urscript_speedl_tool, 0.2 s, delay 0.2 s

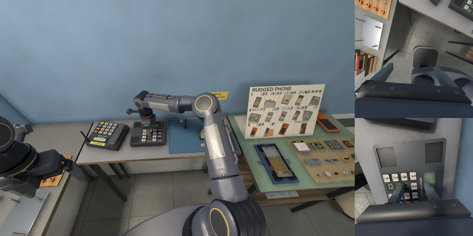R -160 652 533, 0 100 0, -4 0 100, 55. L -332 414 143, 0 100 0, 93 0 35, 110. Base. Camera 703, 0 72 69, 100 0 0

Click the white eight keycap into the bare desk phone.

speedl(in_tool([-0.091, 0.042, -0.032, 0.00, 0.04, 0.37]), a=5) # right
rq_move(128) # right
speedl(in_tool([0.000, -0.002, 0.000, 0.00, 0.00, 0.00]), a=5) # left
rq_move(0) # left
set_base([0.000, 0.000, 0.00])
